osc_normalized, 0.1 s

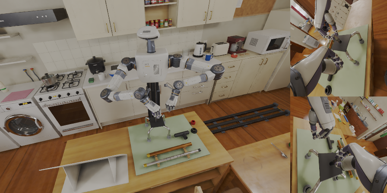R 484 7 199, 3 5 -100, 47 88 5, 10, tips 12 37 125, 22 62 126, 2 62 127, -10 40 66, -21 39 59. L 402 120 173, 0 0 -100, -80 60 0, 0, tips 15 -41 124, 24 -50 125, 6 -49 125, -10 -41 60, -21 -41 55. Base. Camera 1212 -19 927, -80 -5 -59, -1 100 -8

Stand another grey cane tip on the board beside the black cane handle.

[0.002, -0.002, -0.011, 0.000, 0.000, 0.000, 1.00, 0.000, 0.000, 0.000, 0.000, 0.000, 0.000, 0.000, 0.000, 0.000, 0.000, 0.000, 0.000, 0.000, 0.000, 0.000, 0.000, 0.000, 0.000, 0.000, 0.000, 0.000, 1.00, 0.000, 0.000, 0.000, 0.000, 0.000, 0.000, 0.000, 0.000, 0.000, 0.000, 0.000, 0.000, 0.000, 0.000, 0.000, 0.000, 0.000, 0.000]
